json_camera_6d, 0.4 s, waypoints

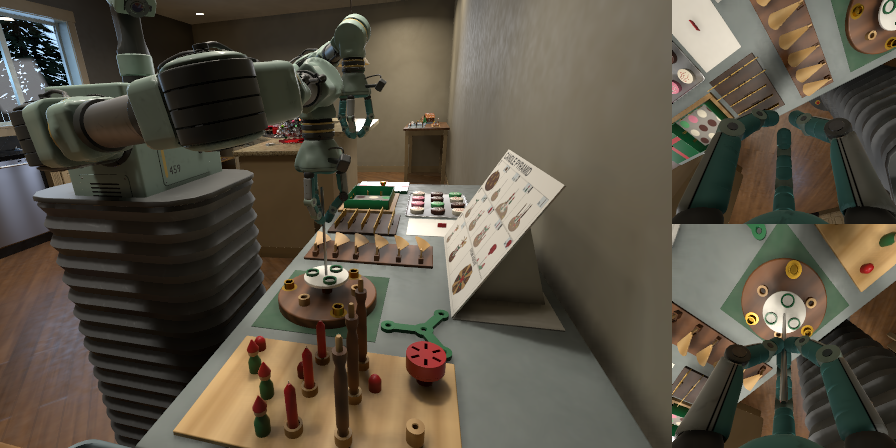R -25 -16 685, 4 94 33, -100 4 3, 0, tips 0 -8 146, 7 4 146, -7 4 146. L 51 -249 944, 4 94 33, -25 33 -91, 14, tips 0 15 147, 13 -8 147, -13 -8 147. Base. Camera 401, -4 -94 -33
{"right": {"position": [-0.025, -0.016, 0.685], "rotation": [-0.017, 0.330, -0.944, -0.999, 0.035, 0.030], "gripper": 0.000, "thumb": [0.000, -0.008, 0.146], "index": [0.007, 0.004, 0.146], "middle": [-0.007, 0.004, 0.146]}, "left": {"position": [0.051, -0.249, 0.944], "rotation": [0.968, 0.046, -0.247, -0.249, 0.325, -0.912], "gripper": 0.014, "thumb": [0.000, 0.015, 0.147], "index": [0.013, -0.008, 0.147], "middle": [-0.013, -0.008, 0.147]}, "base": [0.000, 0.000, 0.000]}

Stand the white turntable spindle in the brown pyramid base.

{"right": {"position": [-0.025, -0.014, 0.685], "rotation": [-0.023, 0.330, -0.944, -0.999, 0.033, 0.037], "gripper": 0.002, "thumb": [0.000, -0.010, 0.146], "index": [0.009, 0.005, 0.146], "middle": [-0.008, 0.005, 0.146]}, "left": {"position": [0.051, -0.249, 0.944], "rotation": [0.970, 0.045, -0.239, -0.240, 0.330, -0.913], "gripper": 0.014, "thumb": [0.000, 0.015, 0.147], "index": [0.013, -0.008, 0.146], "middle": [-0.013, -0.008, 0.146]}, "base": [0.000, 0.000, 0.000]}
